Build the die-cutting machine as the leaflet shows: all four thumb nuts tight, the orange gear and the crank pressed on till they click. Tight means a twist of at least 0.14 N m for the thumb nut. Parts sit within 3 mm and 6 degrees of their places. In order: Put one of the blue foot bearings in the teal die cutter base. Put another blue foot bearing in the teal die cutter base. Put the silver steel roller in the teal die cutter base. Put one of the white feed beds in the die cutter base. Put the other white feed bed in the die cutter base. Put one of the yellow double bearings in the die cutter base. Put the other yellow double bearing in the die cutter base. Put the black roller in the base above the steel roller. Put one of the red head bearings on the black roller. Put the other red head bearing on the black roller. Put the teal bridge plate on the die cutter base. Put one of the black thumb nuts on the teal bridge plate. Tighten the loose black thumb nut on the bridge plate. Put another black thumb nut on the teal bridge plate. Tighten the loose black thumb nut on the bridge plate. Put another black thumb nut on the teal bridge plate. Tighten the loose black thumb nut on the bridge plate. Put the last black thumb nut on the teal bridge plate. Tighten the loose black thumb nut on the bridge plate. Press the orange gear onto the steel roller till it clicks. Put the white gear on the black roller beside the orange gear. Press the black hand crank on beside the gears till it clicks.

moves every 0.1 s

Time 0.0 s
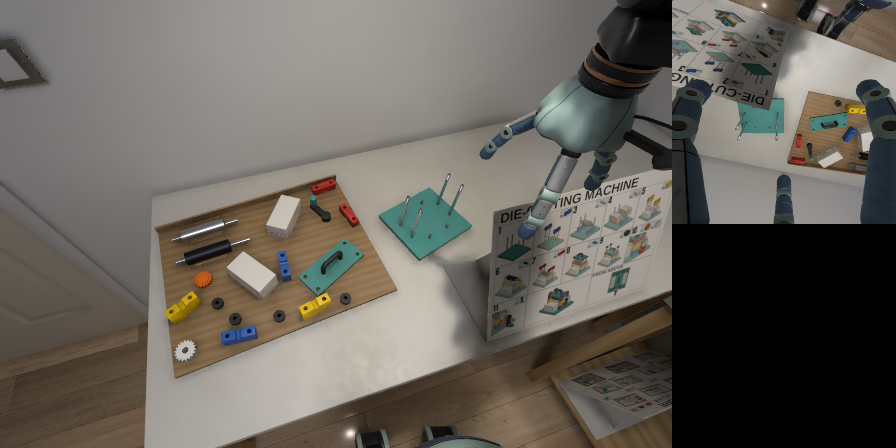C554 R566582326500600501400500494142t500418647i571541647m429541647e548505242 E496554

hold
B501501504
B503502515
B505504530
B507506544
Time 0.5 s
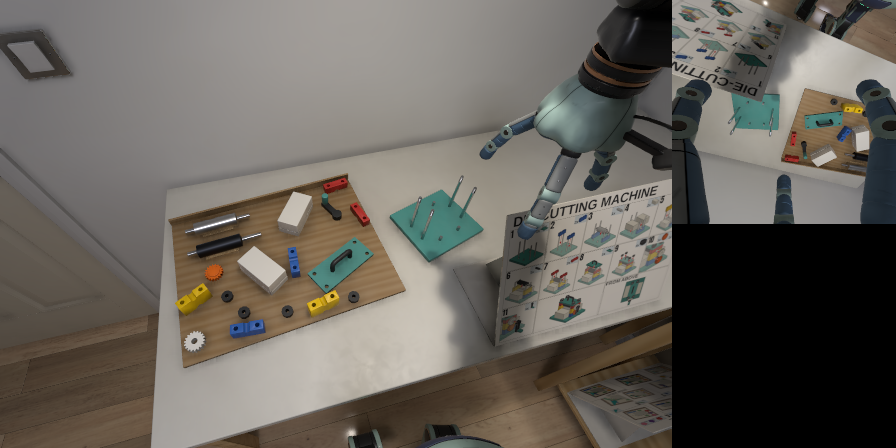C554 R566582326500600501400500494142t500418647i571541647m429541647e549505242 E496554

B509507556
B510509564
B511510570
B512510573
B512510572
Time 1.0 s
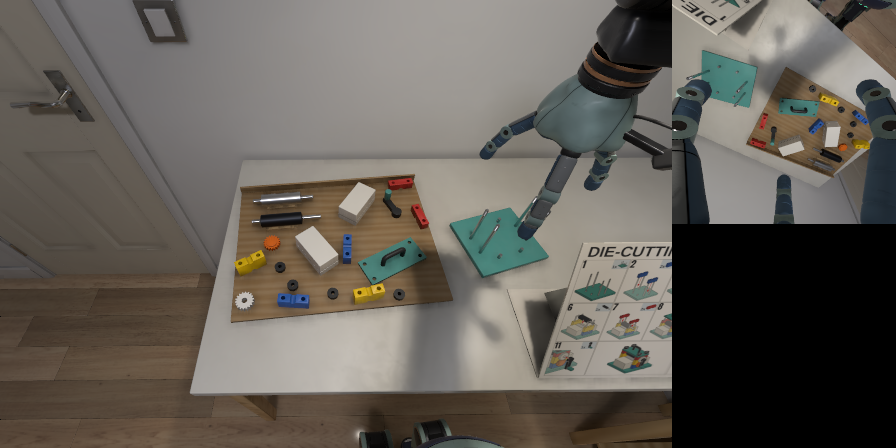C554 R566582326500600501400500494142t500418647i571541647m429541647e549505241 E496554

B511509567
B509508559
B508506548
B506505536
B503503521
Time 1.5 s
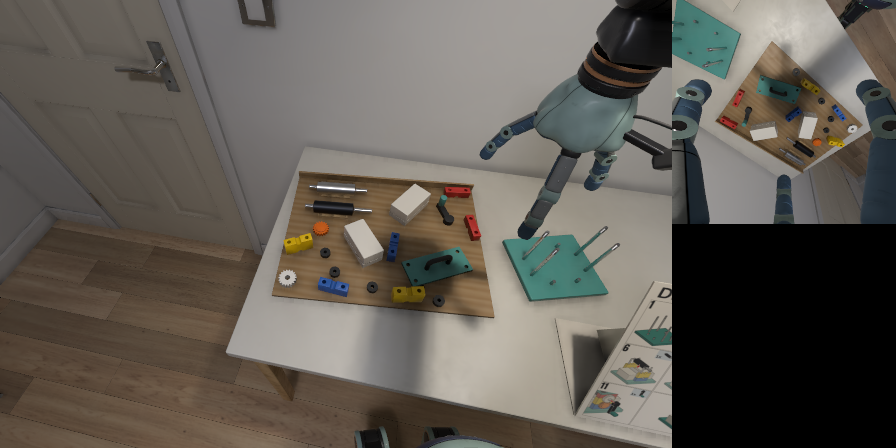C554 R566582326500600500400500494142t500418647i571541647m429541647e549505241 E496554

hold
hold
hold
hold
hold
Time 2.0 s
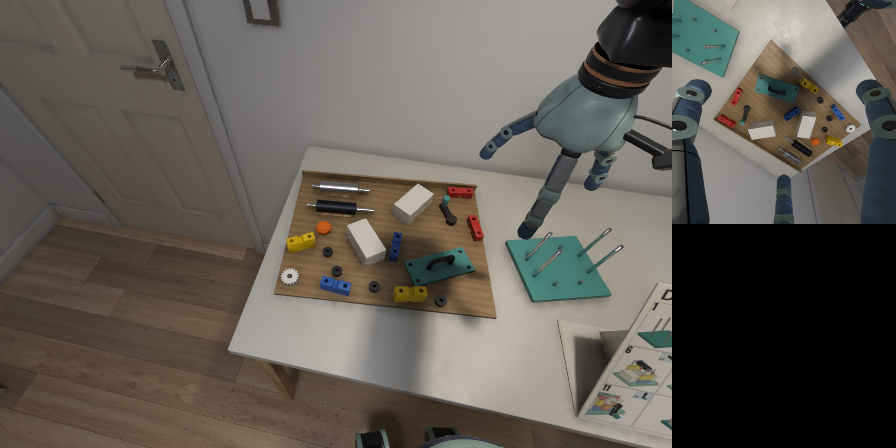C554 R566582326500600501400500494142t500418647i571541647m429541647e548505242 E496554

hold
hold
E496499
E476496
E446491
E414486
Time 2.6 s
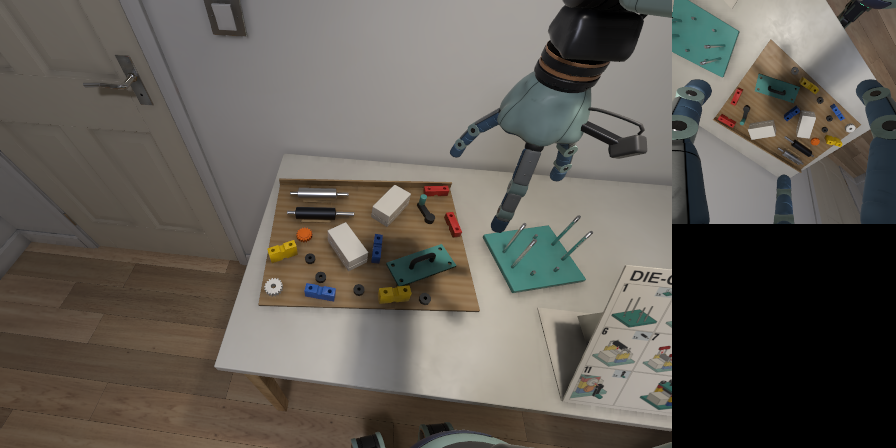C553 R553583334500600501402500481142t500418647i571541647m429541647e546506248 E488552

E395483
E395483
E415486
E447491
hold
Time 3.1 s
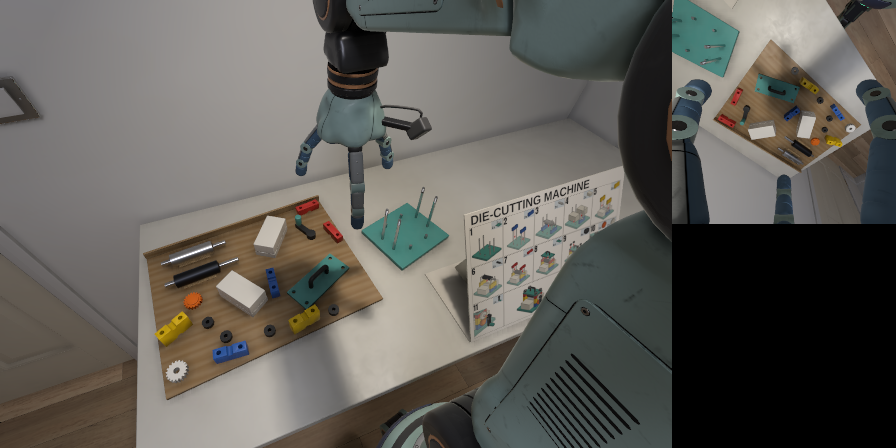C548 R502584346499600500420500440142t500418647i571541647m429541647e534507267 E462548

hold
hold
hold
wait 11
R494505500500497500500t500507500i494497500m506497500
R487512501500494500500t500512500i490494500m510494500
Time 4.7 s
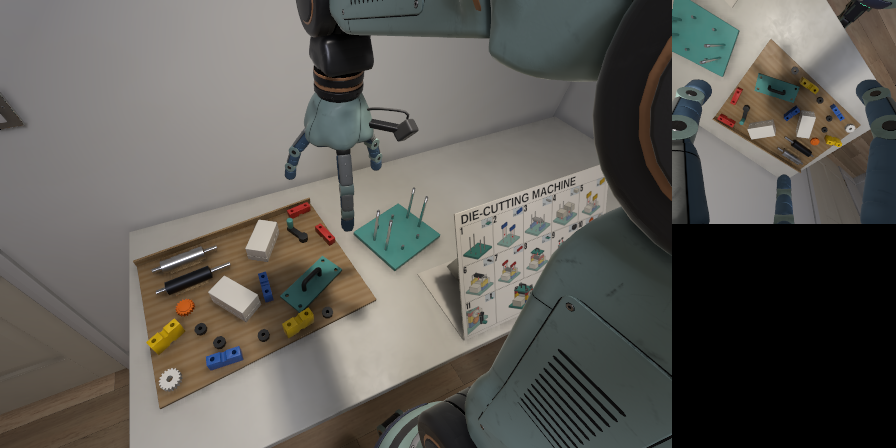C548 R499585347499600500423500437142t500420647i569540647m431540647e533507268 E461548

R478521502500489499500t500511500i490494500m510494500
R469529501500484499500t500509499i491495499m509495499
R462534498500481500500t500506500i491495500m509495500
R460537495500480500500t500505500i490495500m510495500
R459537492500480500500t500505500i490494500m510494500
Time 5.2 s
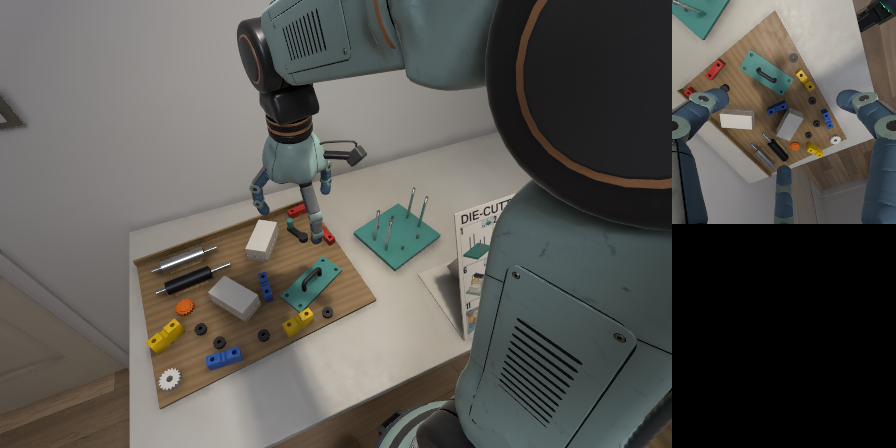C548 R482601346501600500444501417110t500435647i554531647m446531647e527509278 E461548

R459537488500480500500t500507500i490494500m510494500
R461537484500479501500t500508500i490494500m510494500
R461538481500479501500t500508500i490494500m510494500
R462537478500480501500t500508500i490494500m510494500
R465535475499480501500t500508500i490494500m510494500
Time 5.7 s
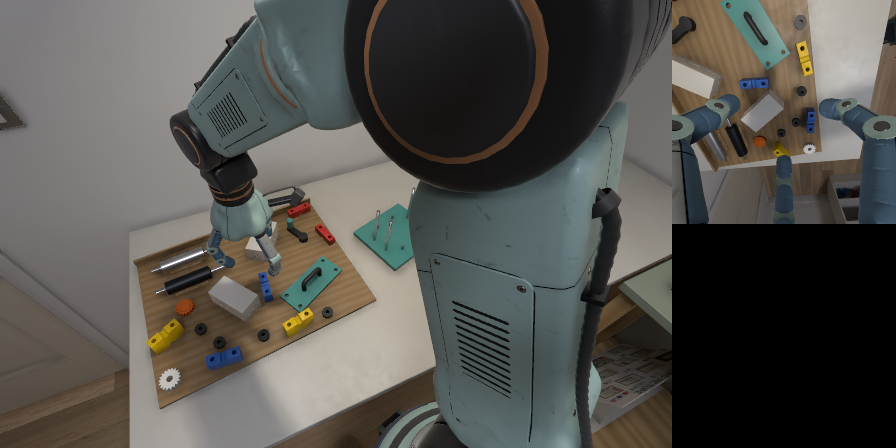C548 R460621338502600501479501402080t500446647i539522647m461522647e514514287 E461548

R467535471499479501500t500509500i489494500m511494500
R468535469500480501500t500511500i489494500m511494500
R469535466500480502500t500512500i495497500m505497500
R472534466499480502500t500512500i495497500m505497500
R477535468499483501500t500512500
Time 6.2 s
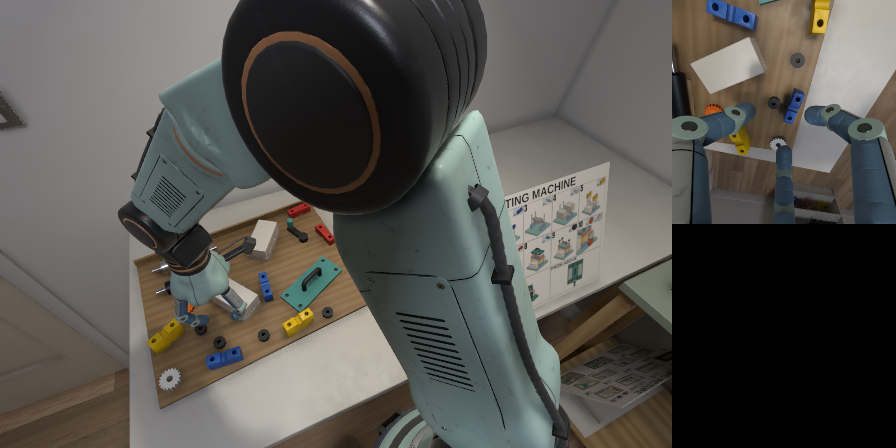C548 R443640321501600500517500401051t500462647i527516647m473516647e500520290 E461548

R483536473499486501500t500503499i494496498m506496498
R490531483500491501500t500513495i481489491m519489491
R496523493t500505499i495497498m505497498
R499511499t500514496i487493494m513493494
R501503500499500501500t500497502i507504504m493504504
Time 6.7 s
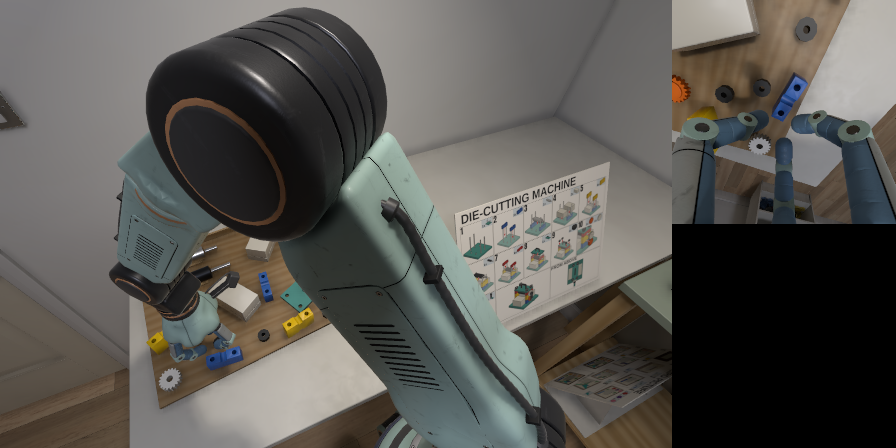C548 R438654313501600501531500405022t500476644i514508642m486508642e490526291 E461548

Rt500496502i510506504m490506504
R500500500
R500501500
R501507498
R502513495
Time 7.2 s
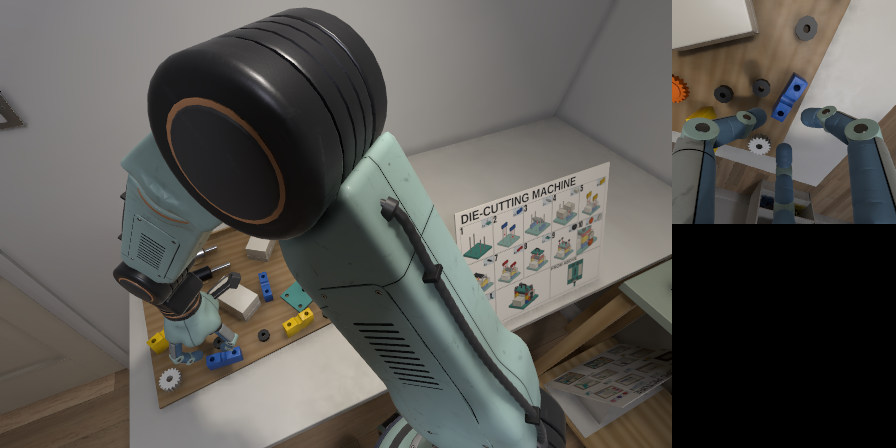C548 R438655313500600500531500405040t500472646i524514646m476514646e490526291 E461548

R503521493
R504526493
R503527495
R501524498
R500520499
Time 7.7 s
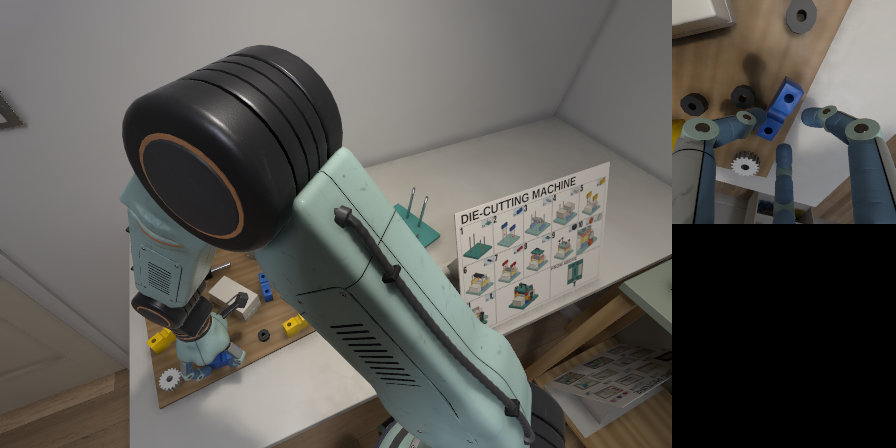C548 R439668310500600500531500405040t500472646i524514646m476514646e483532294 E461548

R500514500
R500507500
hold
hold
Rt500504500i496498500m504498500
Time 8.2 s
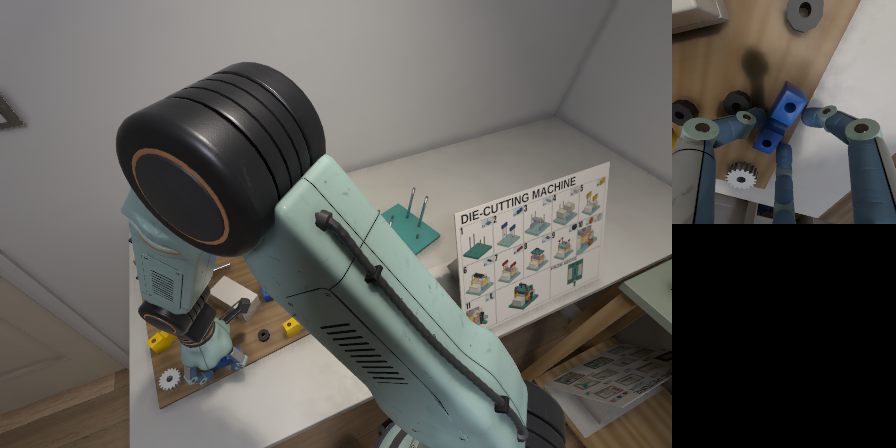C548 R439672310500600500531500405040t500472646i524514646m476514646e481535295 E461548

hold
Rt500504500i496498500m504498500
Rt500504500i496498500m504498500
Rt500504500i496498500m504498500
Rt500504500i496497500m504497500
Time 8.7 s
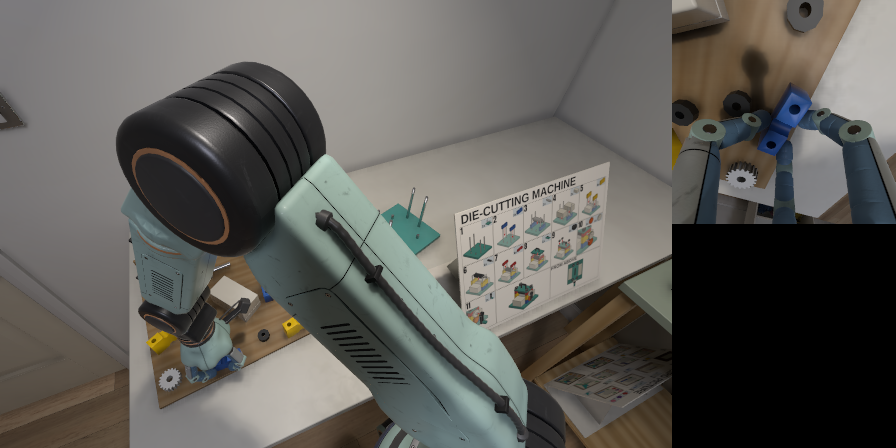C548 R439672310500600500531500405029t500477647i519511647m481512647e481535295 E461548

Rt500499500i496497500m504497500
Ri501500500m504497500
Rm505496500
Rm505496500
Rt500505499i495496498m504497498
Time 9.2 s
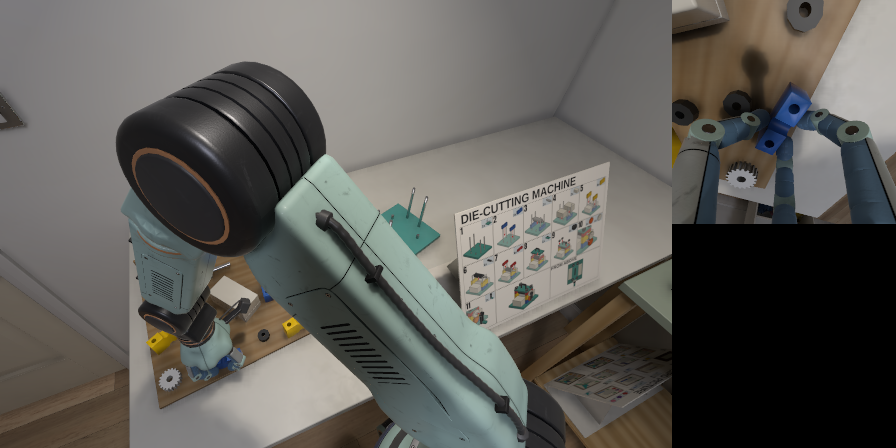C548 R439672310500600500531500405026t500475647i518511647m486509648e481535295 E461548

Rt500510496i488493495m509494494
Rt500515494i482490491m513491490
Ri487491493m512490491
Rt500515494i493491496m508490494
Rt500514494i493492495m508491494
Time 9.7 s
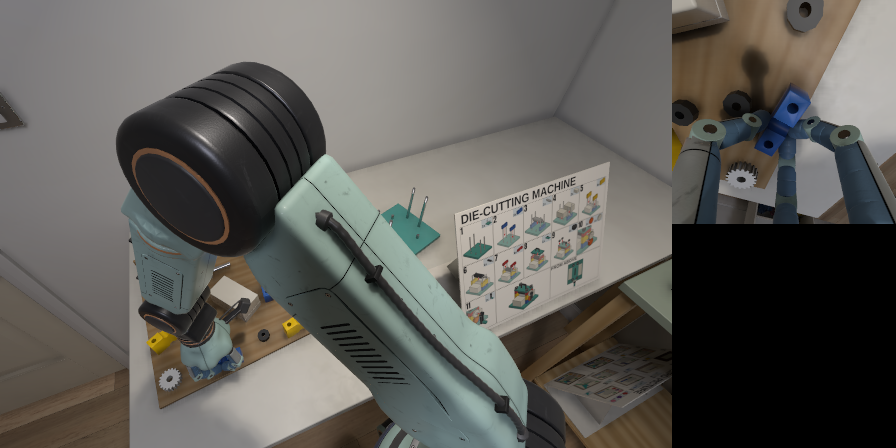C548 R439672310500600500531500405014t500477646i507508643m493508643e481535295 E461548

hold
hold
R501492501500501500500
R504483504500502500500
R513478512501504500500
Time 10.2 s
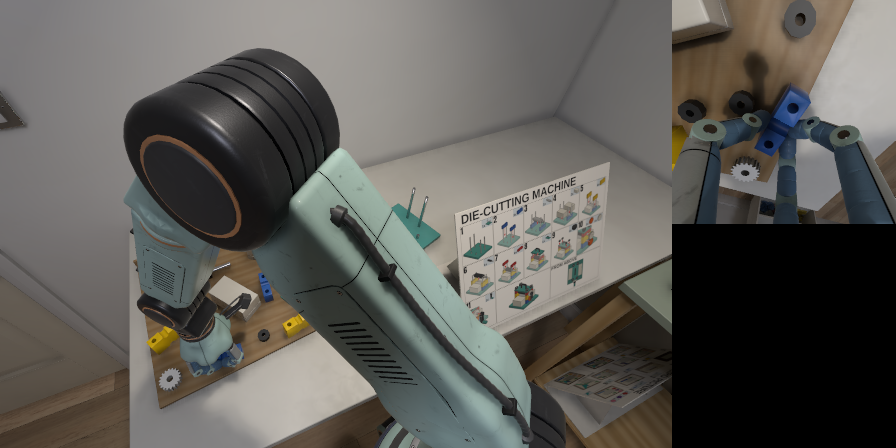C548 R441667311500600500529500404014t500477646i507508643m493508643e483532294 E461548

R523477521501507500500
R533480530500510499500
R540484536500513499500
R543486538501513499500
R542487538501513499500
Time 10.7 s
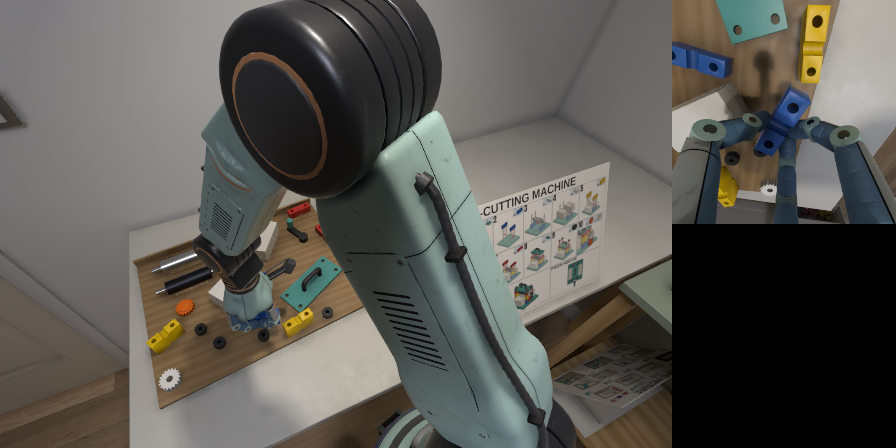C548 R461658329501600501508501400014t500477646i507508643m493508643e498524298 E461548

R543487538501514499500
R543486539501513499500
R543486539501513499500
R543487539502513498500
R542487539502513498500
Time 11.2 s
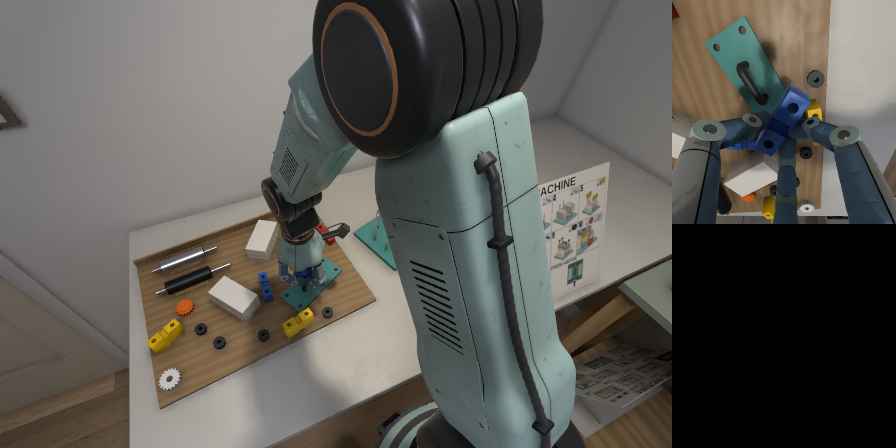C548 R485650350502600502483502401014t500477646i507508643m493508643e511520301 E461548

R543486540501514499500
R543487539501514499500
R542487539502513498500
R542487539502513498500
R542487539501513499500
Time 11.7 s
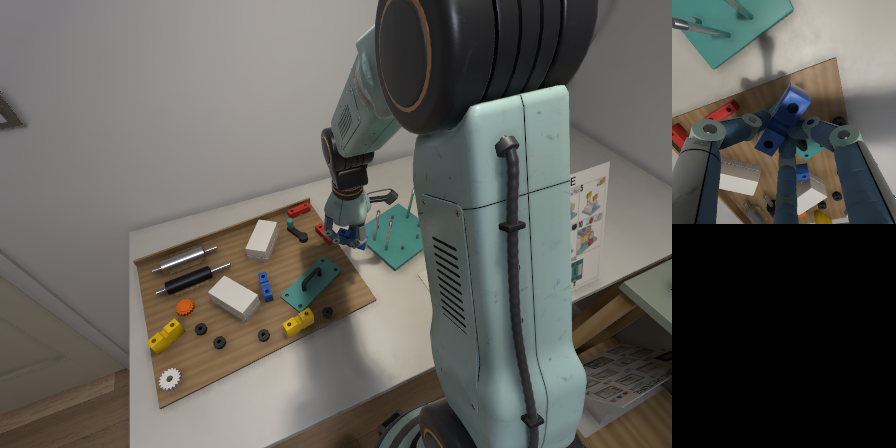C548 R508643370503600503459504409014t500477646i507508643m493508643e520520307 E461548

R543487540501514499500
R543486540502514499500
R543487539502513499500
R543487539502513499500
R543487539501513499500
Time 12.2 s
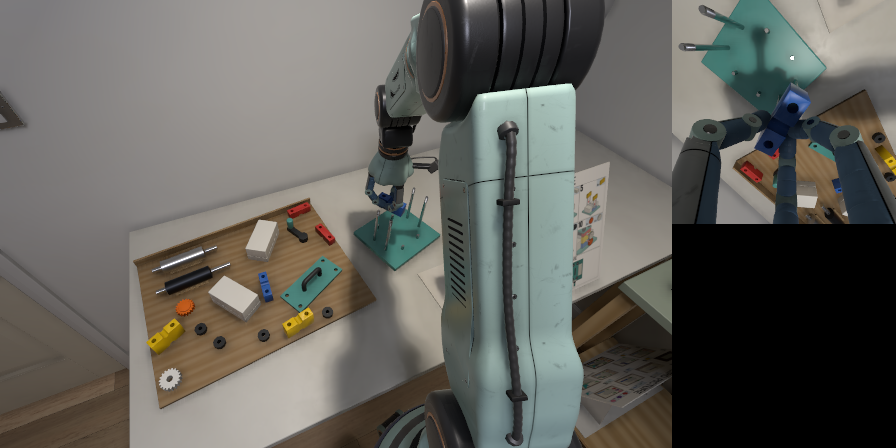C548 R532635391504600504437506422014t500477646i507508643m493508643e529524316 E461548

R542487538501513499500
R540488536502513499500
R535489532502511499500
R526491524502508499500
R516495515501505499500
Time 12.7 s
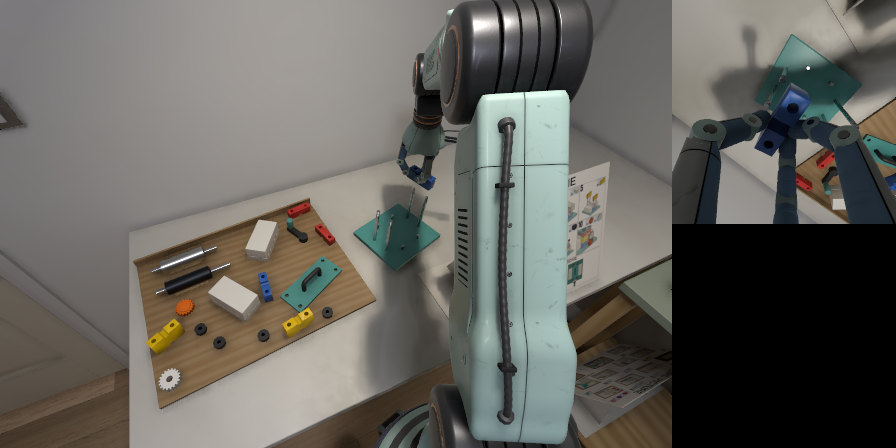C548 R550630408506600505423508436014t500477646i507508643m493508643e537532325 E461548

R507498507
R502499502
R500500500501500500500
hold
hold
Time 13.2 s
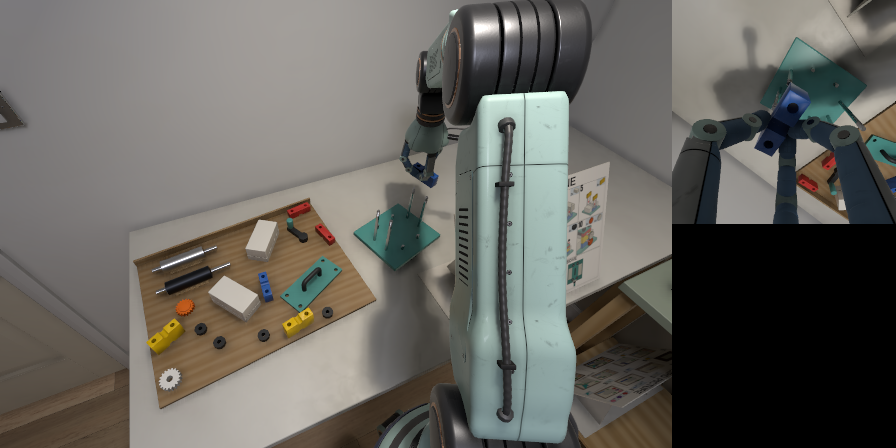C548 R551629409506600505423508437014t500477646i507508643m493508643e538532326 E461548

R500505500
R500511501
R501517502499501499500
R501519502
R501517502500501499500
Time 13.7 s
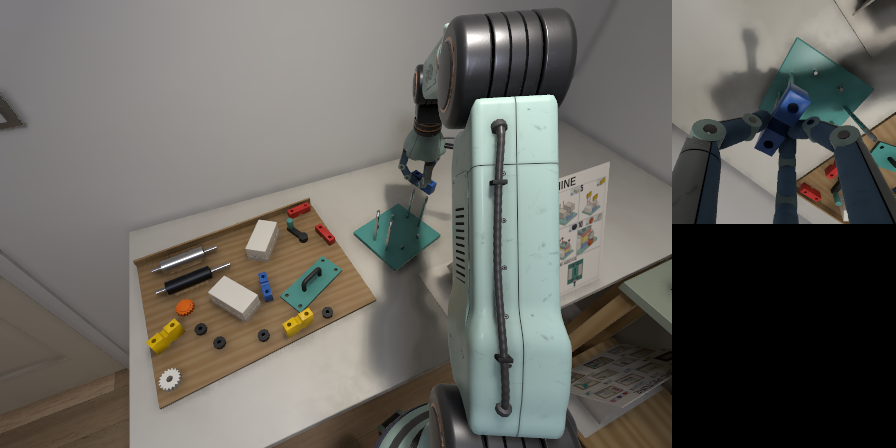C548 R552637409507600504422508438014t500477646i507508643m493508643e538535329 E461548

R501514501
R501507501500500499500
R500502500
R500500500
hold
hold
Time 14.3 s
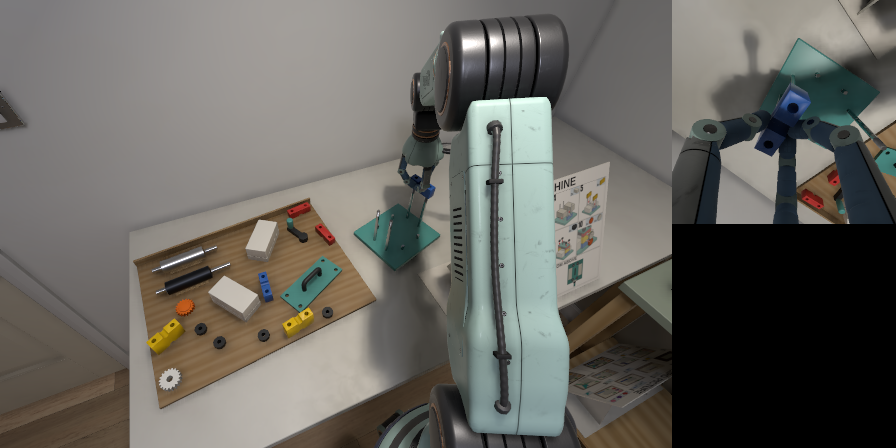C548 R552640410508600504422509438014t500477646i507508643m493508643e538537331 E461548

hold
R500501500
R500503500
R500505500
R500506500
R500506500
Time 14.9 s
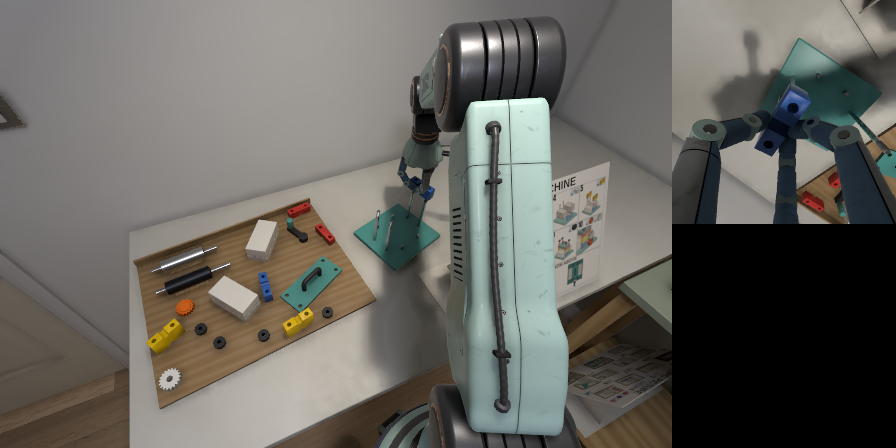C548 R552641410508600504422509438014t500477646i507508643m493508643e538538332 E461548

R500505500
R500505500
R500505500
R500505500
hold
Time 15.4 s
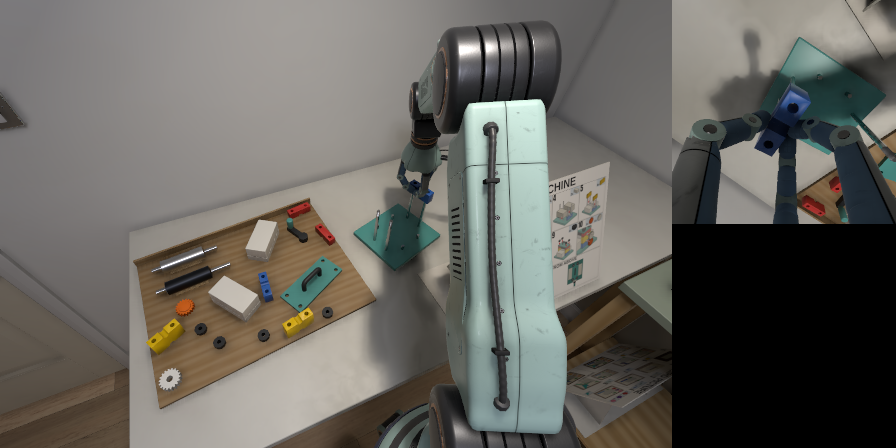C548 R552644410508600504422509438014t500477646i507508643m493508643e538539333 E461548

hold
hold
R500501500
R501503500
R501505500
R500506500
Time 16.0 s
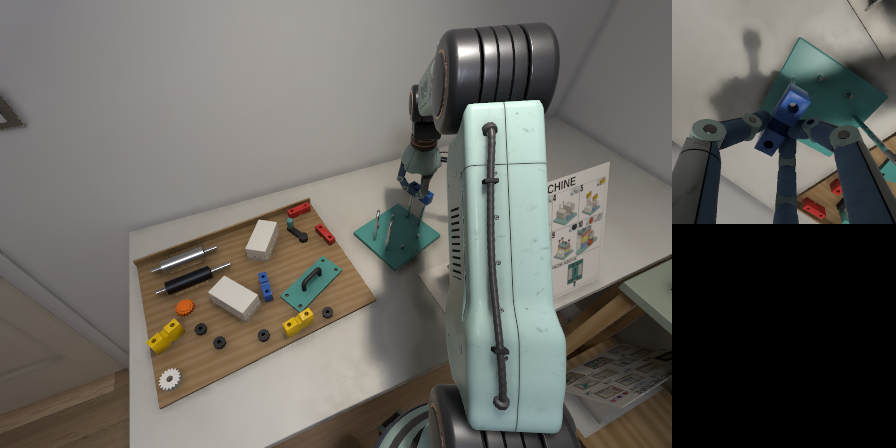C548 R552646410508600504422509438014t500477646i507508643m493508643e538539333 E461548

R500504500
R500502500
hold
hold
hold
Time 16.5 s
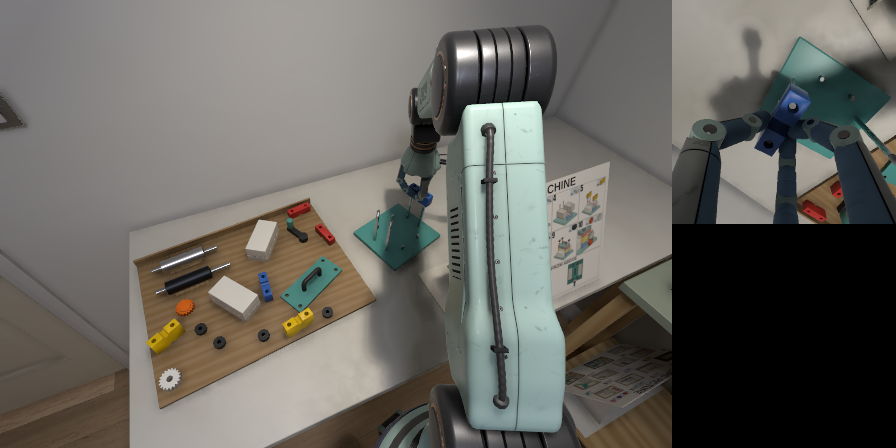C548 R552647410508600504422509438014t500477646i507508643m493508643e538540334 E461548

R500509500
R500519500
R500527500
R500532500500499501500
R499534499
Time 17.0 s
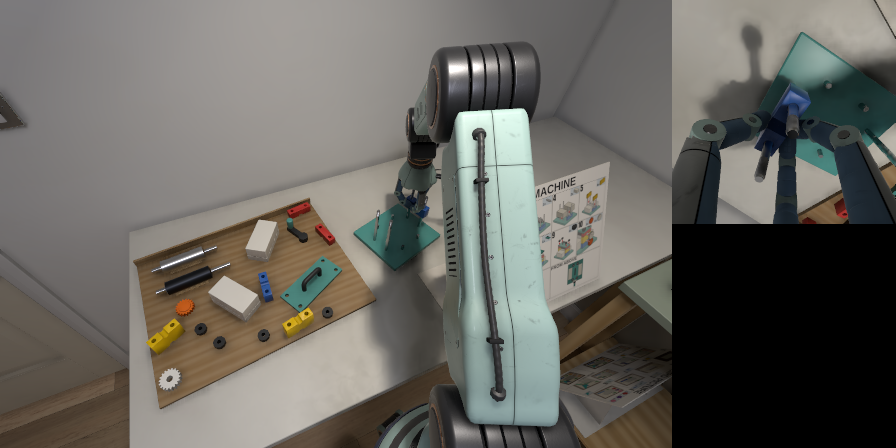C548 R552660410508600504422509437014t500477646i507508643m493508643e538545338 E461548

R500532499
R500523500
R499515500t500510496i495494496m506493496
R499507500t500504499i498498499m502498499
R500502500t500499500i501501500m499501500
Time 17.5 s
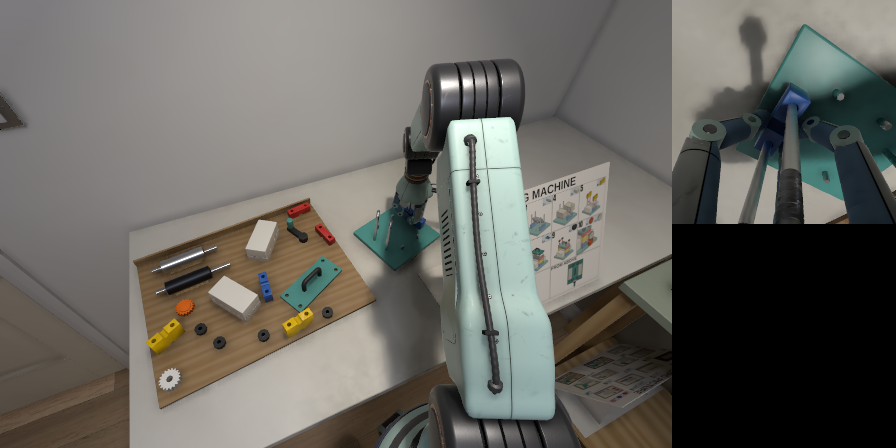C548 R552669410508600504422509438015t500476647i507508643m493508643e539551342 E461548

Rt500497500i503502500m497502500
Rt500495499i505502500m495502500
Rt500492499i515506502m485506502
Rt500495500i514505503m486505503
Rt500500501i511503503m488504503
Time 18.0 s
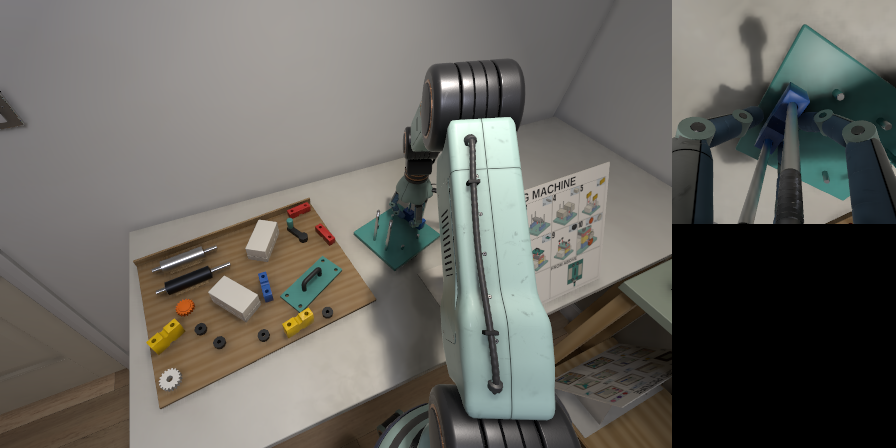C548 R552669410508600504422509438038t500469646i520514645m480514645e539551342 E461548

Ri506501502
Rt500502500
hold
Rm499500500
Ri501500500
R500498500
R500491500
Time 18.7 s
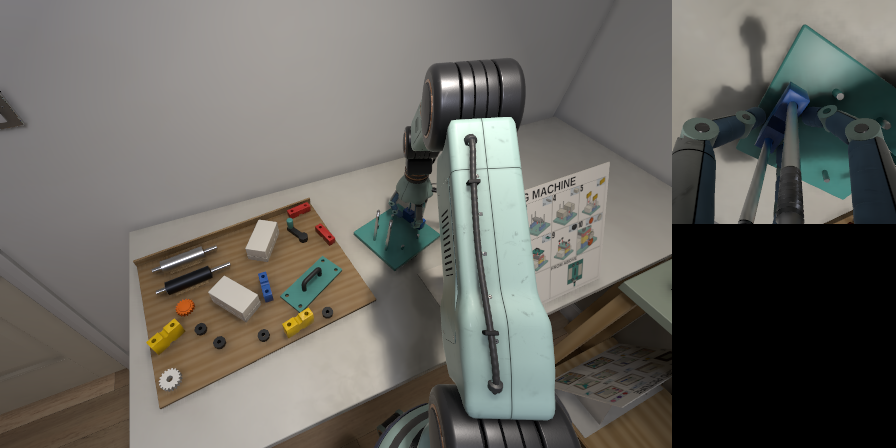C548 R552669410508600504422509438042t500471647i525514647m475515647e539551342 E461548

R500481500
R500466500
R500453500
R500445500
R499444500500501500500
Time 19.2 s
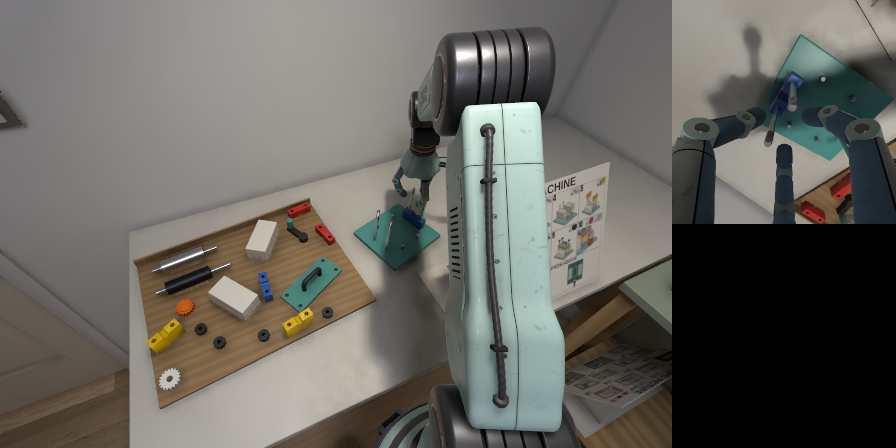C548 R552646410508600505422509438042t500471647i525514647m475515647e538540334 E461548

R495457497500507500500
R489473493500513500500t500499500i501501500m499500500
R481490489501521501500
R474502485501528502500
R471508483501531502500
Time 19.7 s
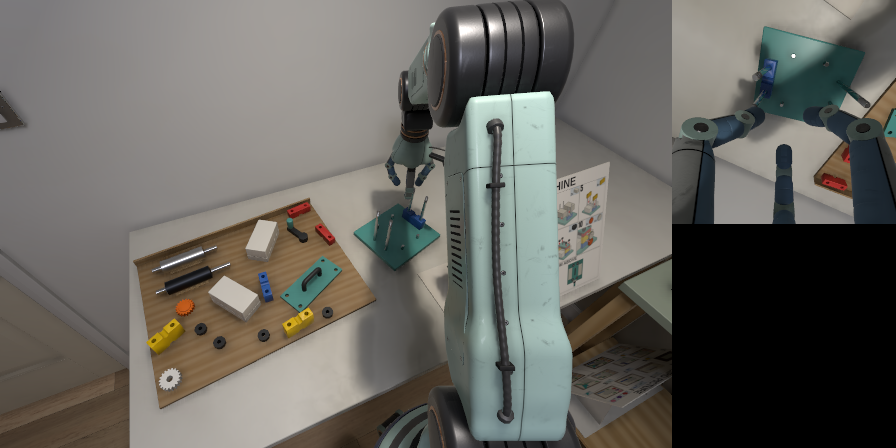C548 R543637404507600504405508470044t500470647i526515647m474515647e534533327 E461548

R470509482501532502500
R470508483502533502500
R470508483502533502500
R470508483501532502500
R470508482501533502500
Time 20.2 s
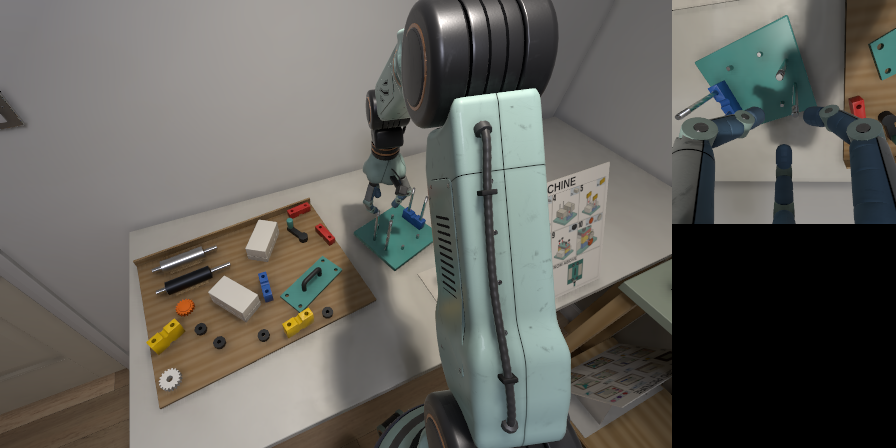C548 R526642395506600503405505530044t500470647i526515647m474515647e527530322 E461548

R470508482501533502500
R471508482501532502500
R471508482501533502500
R470508483502533502500
R470508483501533502500
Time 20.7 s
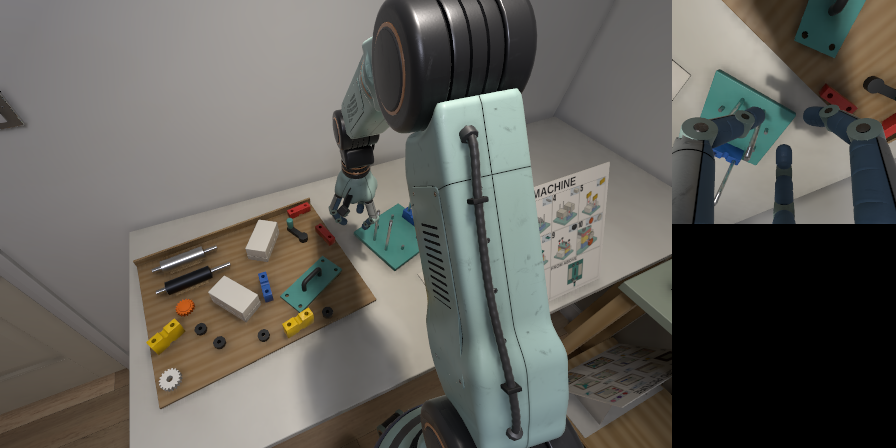C548 R510646386505600503440501580044t500470647i526515647m474515647e521528319 E461548

R470508482501533502500
R471508482501533502500
R470508482501533502500
R470508483500532502500
R471508483500532502500
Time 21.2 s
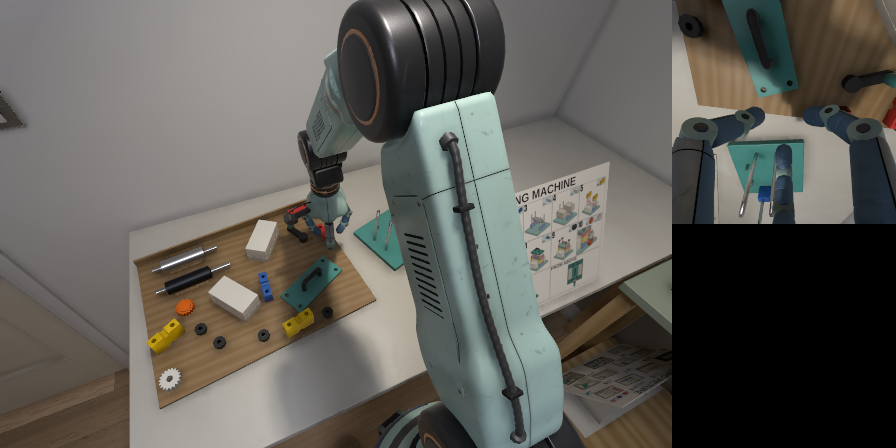C548 R493651376503600501497499600044t500470647i526515647m474515647e514528316 E461548

R471509483501533501500
R470509482501533501500
R470508482500533502500
R471508482500533502500
R471508483500533501500
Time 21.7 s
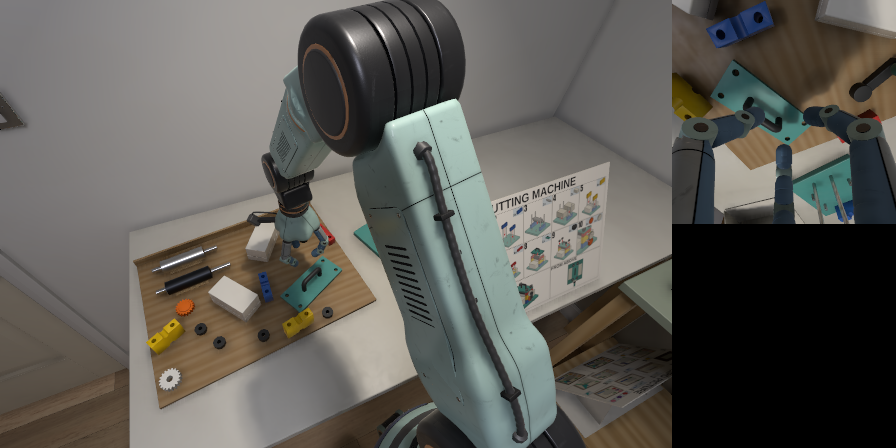C548 R477655366502600501556498583044t500470647i526515647m474515647e507530314 E461548

R470508483500533501500
R470508482500533501500
R471508482500532501500
R473507484500530501500
R476506486500527501500
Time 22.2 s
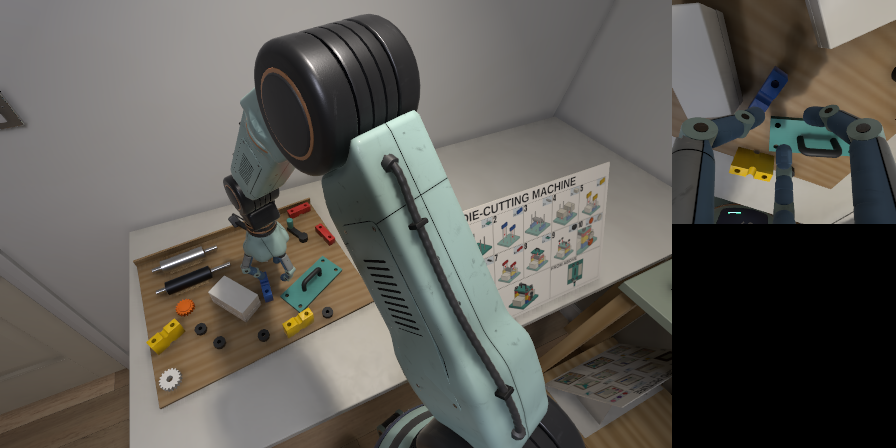C548 R461659357501600500593499538044t500470647i526515647m474515647e499533312 E461548

R482505490500520501500
R488504493500513501500
R494502496500507501500
hold
hold
hold
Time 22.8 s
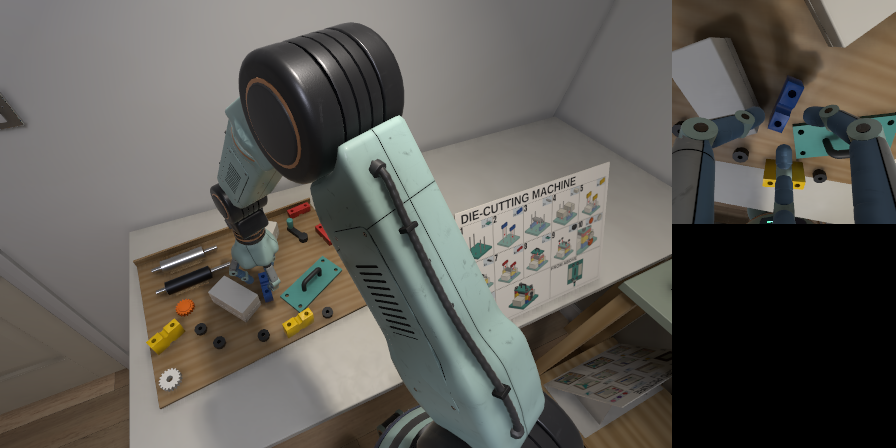C548 R457661355500600500598500521044t500470647i526515647m474515647e496534312 E461548

R502501501500496500500
R504504502500493500500
R505509502500492500500
R504513501500492500500
R502517501
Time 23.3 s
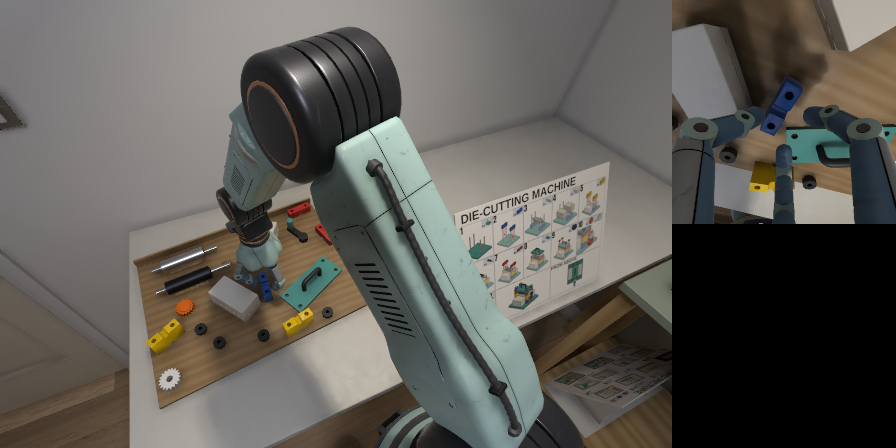C548 R458664355500600500595500532044t500470647i526515647m474515647e495535313 E461548

R501519500
R500516500
R500512500
R500506500
hold
